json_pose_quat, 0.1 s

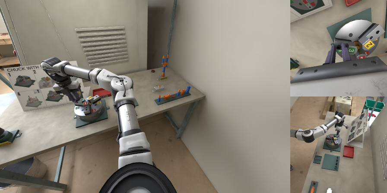R 761 349 123, 1 1 -100, 8 -100 -1, 20. Base. Camera 252 -14 547, 73 -12 -67, -16 -99 0
{"arm": {"position": [0.761, 0.349, 0.123], "rotation": [0.004, -0.999, -0.038, -0.004], "gripper": 0.020}, "base": [0.000, 0.000, 0.000]}

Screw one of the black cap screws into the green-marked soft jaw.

{"arm": {"rotation": [0.002, -0.965, -0.262, -0.002], "gripper": 0.000}}
